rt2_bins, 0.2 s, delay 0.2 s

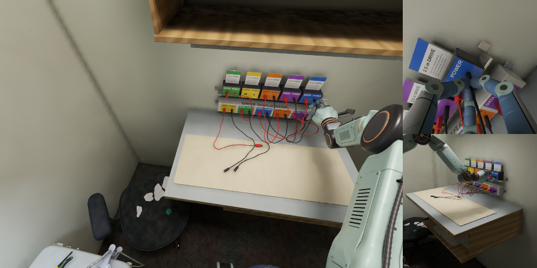R 759 -252 1021, 99 -2 -14, -14 0 -99, 1, tips 0 -8 145, 8 5 145, -7 4 145. Base. Head 8 50. Camera 43 221 1554, 64 9 -76, 14 -99 0

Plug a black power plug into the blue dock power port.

0 125 128 128 128 128 128 238 128 129 127 127 127 127 128 128 128 128 128 128 128 128
